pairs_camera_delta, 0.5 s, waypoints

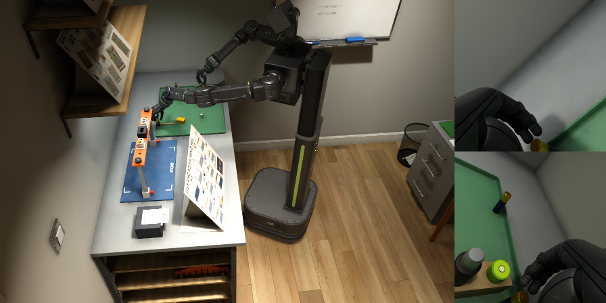R -161 -441 2386, 2 72 70, -78 -42 46, 20, tips 13 23 104, 20 56 105, 6 56 105, -8 34 55, -18 33 50. L -395 -186 2125, 2 72 69, 99 -9 6, 19, tips 12 -23 105, 20 -55 105, 6 -55 105, -9 -34 56, -18 -33 50. Base. Camera 1386, -2 -72 -69

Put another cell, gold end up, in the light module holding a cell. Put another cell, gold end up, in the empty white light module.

R: position x=+1 y=+4 z=+3 rotation rx=+0.0 ry=+0.0 rz=+0.1 grip=-15 thumb thumb_x=+0 thumb_y=+8 thumb_z=+0 index index_x=+0 index_y=-9 index_z=+0 middle middle_x=+0 middle_y=-8 middle_z=+0 ring ring_x=+0 ring_y=+0 ring_z=+0 little little_x=+0 little_y=+0 little_z=+0 | L: position x=+0 y=+4 z=+3 rotation rx=+0.0 ry=-0.1 rz=+0.1 grip=-19 thumb thumb_x=+0 thumb_y=-9 thumb_z=+0 index index_x=+0 index_y=+11 index_z=+0 middle middle_x=+0 middle_y=+11 middle_z=+0 ring ring_x=+0 ring_y=+0 ring_z=+0 little little_x=+0 little_y=+0 little_z=+0 | base forward=+0 left=+0 turn_left=+0.0
